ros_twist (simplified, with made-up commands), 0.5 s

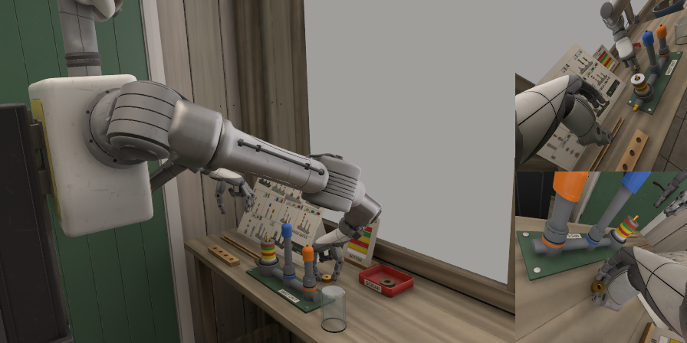R 627 -23 16, 0 0 -100, -58 82 0, 22, tips 16 32 134, 26 70 135, 7 70 134, -11 44 63. L 498 266 182, 5 -3 -100, -87 50 -5, 59, tips 12 -13 134, 26 -88 135, 7 -88 136, -11 -44 71. Base. Camera -111 -901 585, 50 84 -21, 85 -53 -7

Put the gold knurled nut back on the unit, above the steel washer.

right_twist: {linear: {x: -0.009, y: 0.022, z: 0.086}, angular: {x: 0.00, y: 0.00, z: 0.14}}
right_gripper: {position: 0.007}
right_thumb: {thumb_x: 0.000, thumb_y: 0.000, thumb_z: 0.000}
right_index: {index_x: 0.000, index_y: 0.000, index_z: 0.000}
right_middle: {middle_x: 0.000, middle_y: 0.000, middle_z: 0.000}
right_ring: {ring_x: 0.000, ring_y: 0.005, ring_z: -0.005}
left_twist: {linear: {x: 0.000, y: -0.001, z: 0.000}, angular: {x: 0.00, y: 0.00, z: 0.00}}
left_gripper: {position: 0.059}
left_thumb: {thumb_x: 0.000, thumb_y: 0.000, thumb_z: 0.000}
left_index: {index_x: 0.000, index_y: 0.000, index_z: 0.000}
left_middle: {middle_x: 0.000, middle_y: 0.000, middle_z: 0.000}
left_ring: {ring_x: 0.000, ring_y: 0.000, ring_z: 0.000}
cmd_vel: {linear: {x: 0.000, y: 0.000}, angular: {z: 0.000}}
